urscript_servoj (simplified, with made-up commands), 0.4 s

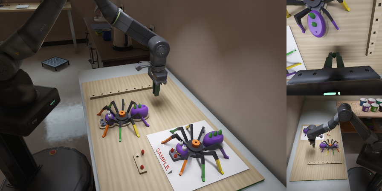R joints -25 57 67 0 56 -6, 640 195 897, 1 0 -100, -51 86 0, 12. Torso joints 503. Base. Camera 708 -548 1399, -14 81 -57, 98 19 2
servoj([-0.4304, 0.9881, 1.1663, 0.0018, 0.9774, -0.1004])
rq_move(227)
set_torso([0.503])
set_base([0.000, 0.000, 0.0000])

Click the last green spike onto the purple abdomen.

servoj([-0.3379, 0.9000, 1.3631, -0.0045, 0.8782, -0.1983])
rq_move(255)
